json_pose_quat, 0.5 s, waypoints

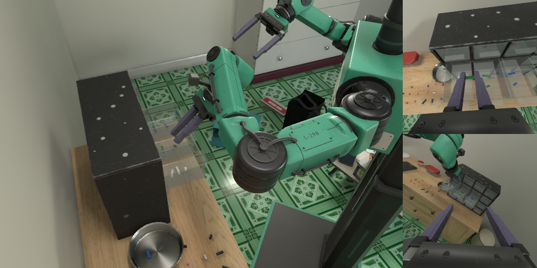R 409 -81 376, 46 79 -39, 88 -37 29, 80. L 484 252 265, 51 51 -69, 71 -71 -1, 20. Camera 174 775 871, 29 -64 -71, -91 -41 -1
{"right": {"position": [0.409, -0.081, 0.376], "rotation": [0.195, -0.648, -0.525, -0.515], "gripper": 0.080}, "left": {"position": [0.484, 0.252, 0.265], "rotation": [0.153, -0.850, -0.350, -0.362], "gripper": 0.020}}

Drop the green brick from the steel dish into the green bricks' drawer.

{"right": {"position": [0.408, -0.082, 0.376], "rotation": [0.195, -0.648, -0.526, -0.516]}, "left": {"position": [0.534, 0.213, 0.213], "rotation": [0.143, -0.856, -0.357, -0.346], "gripper": 0.000}}
